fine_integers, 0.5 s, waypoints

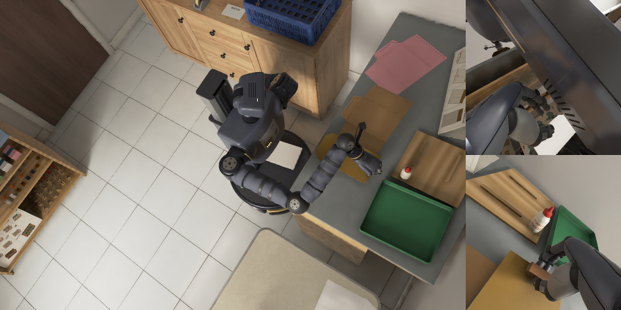R 575 65 851, 2 0 -100, 100 -2 2, 15, tips 16 31 124, 24 61 125, 6 61 126, -10 43 56, -22 42 50. L -81 113 366, 69 -40 -60, -52 30 -80, 23, tips 15 -28 125, 23 -66 125, 6 -66 125, -10 -40 66, -21 -39 60. Base. Camera 717 -478 2454, -40 18 -90, 81 53 -25
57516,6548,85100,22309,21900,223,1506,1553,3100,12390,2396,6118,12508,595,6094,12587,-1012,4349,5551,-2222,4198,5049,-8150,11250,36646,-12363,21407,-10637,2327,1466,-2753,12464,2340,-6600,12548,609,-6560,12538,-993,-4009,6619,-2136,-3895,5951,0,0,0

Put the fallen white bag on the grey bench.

57513,6458,85146,22323,21899,198,49,1714,4873,11789,2294,5486,12307,560,5374,12332,-1024,4373,5541,-2152,4112,5113,-8123,11259,30079,-12359,21414,-10641,2300,1469,-2728,12414,2353,-6528,12570,607,-6579,12545,-993,-4047,6564,-2102,-3932,5913,7,0,-4
